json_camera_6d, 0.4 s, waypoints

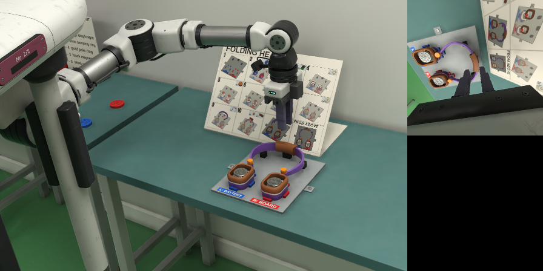R 203 -33 1426, 10 87 49, 56 -46 69, 22. Base. Camera 1546, -10 -86 -49
{"arm": {"position": [0.203, -0.033, 1.426], "rotation": [-0.819, -0.207, 0.535, 0.564, -0.456, 0.688], "gripper": 0.022}, "base": [0.000, 0.000, 0.000]}

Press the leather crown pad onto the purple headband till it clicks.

{"arm": {"position": [0.199, -0.060, 1.411], "rotation": [-0.819, -0.208, 0.534, 0.564, -0.456, 0.688], "gripper": 0.053}, "base": [0.000, 0.000, 0.000]}
